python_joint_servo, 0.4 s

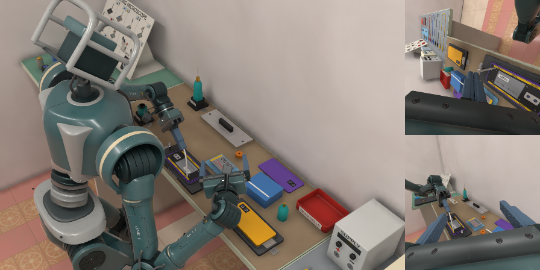R joints -11 19 56 135 -65 89 -52, 300 -290 275, 58 81 -7, 81 -56 20, 110. L joints 42 34 -56 129 -109 66 -103, 317 -37 149, 0 -77 -64, 0 64 -77, 0. Torso joints 330. Base. Camera -321 -1067 1203, 44 63 -64, 82 -57 0
right.servo_j([-0.195, 0.340, 0.969, 2.351, -1.130, 1.558, -0.899])
right.gripper.move(0.110)
left.servo_j([0.735, 0.586, -0.969, 2.258, -1.896, 1.155, -1.801])
left.gripper.move(0.000)
torso.move(0.330)
base.move(0.000, 0.000, 0.000)

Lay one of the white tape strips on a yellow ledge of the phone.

left.servo_j([0.722, 0.602, -0.969, 2.259, -1.894, 1.144, -1.817])
